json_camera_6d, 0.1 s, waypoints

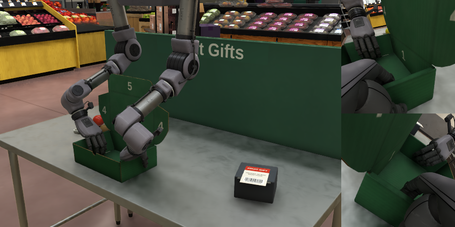R -300 144 1526, 3 93 37, 75 22 -63, 43, tips 15 26 125, 24 83 125, 5 84 126, -14 82 122, -35 78 110. L -98 183 1363, 32 73 60, 70 25 -67, 5, tips 16 -41 123, 22 -61 124, 5 -60 124, -12 -58 122, -30 -58 109. Base. Camera 1423, -2 -95 -31
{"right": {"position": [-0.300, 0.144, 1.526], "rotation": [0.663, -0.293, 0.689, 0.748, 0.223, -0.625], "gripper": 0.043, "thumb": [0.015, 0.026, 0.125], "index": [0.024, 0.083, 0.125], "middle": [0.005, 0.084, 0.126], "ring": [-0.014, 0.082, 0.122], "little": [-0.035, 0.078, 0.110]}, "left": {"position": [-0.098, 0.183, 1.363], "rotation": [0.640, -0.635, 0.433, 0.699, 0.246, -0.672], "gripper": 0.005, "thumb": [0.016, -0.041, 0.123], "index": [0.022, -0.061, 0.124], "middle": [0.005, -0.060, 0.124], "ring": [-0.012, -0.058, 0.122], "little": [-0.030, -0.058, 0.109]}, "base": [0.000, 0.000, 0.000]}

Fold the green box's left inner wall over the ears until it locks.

{"right": {"position": [-0.300, 0.143, 1.527], "rotation": [0.664, -0.292, 0.689, 0.747, 0.220, -0.627], "gripper": 0.037, "thumb": [0.015, 0.031, 0.125], "index": [0.024, 0.083, 0.125], "middle": [0.005, 0.084, 0.126], "ring": [-0.014, 0.082, 0.122], "little": [-0.035, 0.081, 0.110]}, "left": {"position": [-0.096, 0.187, 1.366], "rotation": [0.630, -0.651, 0.424, 0.701, 0.241, -0.671], "gripper": 0.000, "thumb": [0.018, -0.053, 0.118], "index": [0.022, -0.055, 0.122], "middle": [0.005, -0.057, 0.124], "ring": [-0.012, -0.056, 0.121], "little": [-0.031, -0.058, 0.109]}, "base": [0.000, 0.000, 0.000]}
